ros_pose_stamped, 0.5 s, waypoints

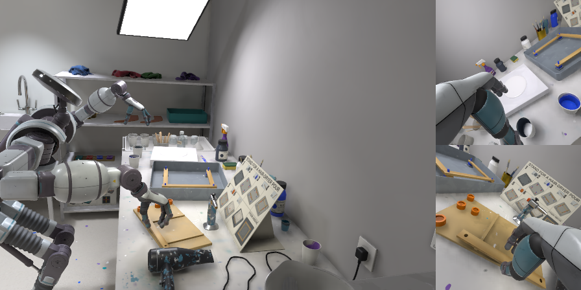R 576 -535 858, 0 0 -100, 98 21 0, 31, tips 22 32 153, 30 84 154, 5 84 155. L 564 463 1046, 0 0 -100, -99 17 0, 119, tips 21 14 152, 30 -130 154, 6 -130 154. Base. Camera 422 -1787 1560, 29 92 -27, 96 -28 8
right_pose: {position: {x: 0.5763, y: -0.5350, z: 0.8580}, orientation: {x: 0.627, y: 0.779, z: -0.003, w: 0.000}}
right_gripper: {position: 0.0309}
right_thumb: {thumb_x: 0.0217, thumb_y: 0.0324, thumb_z: 0.1530}
right_index: {index_x: 0.0296, index_y: 0.0837, index_z: 0.1543}
right_middle: {middle_x: 0.0052, middle_y: 0.0838, middle_z: 0.1548}
left_pose: {position: {x: 0.5638, y: 0.4632, z: 1.0463}, orientation: {x: -0.645, y: 0.764, z: 0.001, w: 0.003}}
left_gripper: {position: 0.1190}
left_thumb: {thumb_x: 0.0214, thumb_y: 0.0135, thumb_z: 0.1519}
left_index: {index_x: 0.0299, index_y: -0.1296, index_z: 0.1536}
left_middle: {middle_x: 0.0058, middle_y: -0.1301, middle_z: 0.1545}
base: {forward: 0.0000, left: 0.0000, turn_left: 0.000}

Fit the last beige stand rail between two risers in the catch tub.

right_pose: {position: {x: 0.5757, y: -0.5348, z: 0.8514}, orientation: {x: 0.627, y: 0.779, z: -0.004, w: 0.001}}
right_gripper: {position: 0.0312}
right_thumb: {thumb_x: 0.0215, thumb_y: 0.0325, thumb_z: 0.1530}
right_index: {index_x: 0.0296, index_y: 0.0836, index_z: 0.1543}
left_pose: {position: {x: 0.5637, y: 0.4634, z: 1.0465}, orientation: {x: -0.645, y: 0.764, z: 0.001, w: 0.003}}
base: {forward: 0.0001, left: 0.0001, turn_left: 0.000}
